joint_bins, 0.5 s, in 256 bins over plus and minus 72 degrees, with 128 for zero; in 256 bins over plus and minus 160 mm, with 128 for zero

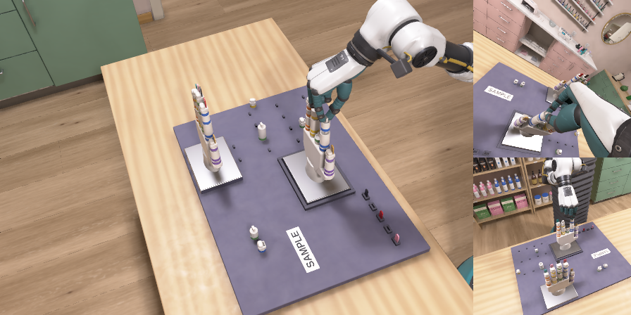R joints 35 27 90 15 -86 17, 577 -433 1095, 7 0 -100, 94 -34 7, 0, tips 14 38 124, 17 52 125, 7 45 63, -10 43 56, -22 42 51. Torso joints 451. Base. Camera 1010 107 1783, -25 -60 -76, -87 49 -9

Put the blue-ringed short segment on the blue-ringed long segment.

126 128 127 128 131 126 0 128 128 128 128 128 128 128 128 128 128 128 128 128 128 128 128 128 128 128
